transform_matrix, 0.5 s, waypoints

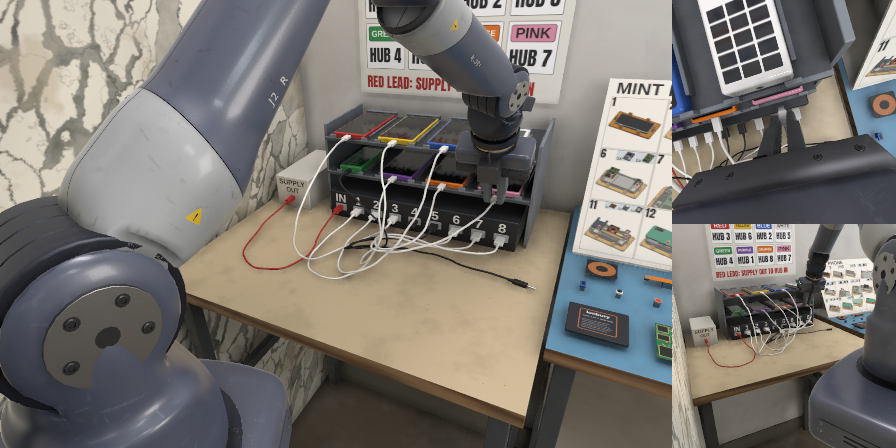R 553 -403 119, 38 -18 -91, -42 -91 0, 11. Base. Camera -161 -204 471, 87 10 -49, 7 -100 -7
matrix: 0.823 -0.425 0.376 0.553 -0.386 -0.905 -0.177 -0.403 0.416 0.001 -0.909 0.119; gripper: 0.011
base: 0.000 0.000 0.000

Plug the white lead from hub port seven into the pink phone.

matrix: 0.824 -0.425 0.376 0.563 -0.386 -0.905 -0.177 -0.406 0.416 0.001 -0.909 0.118; gripper: 0.000
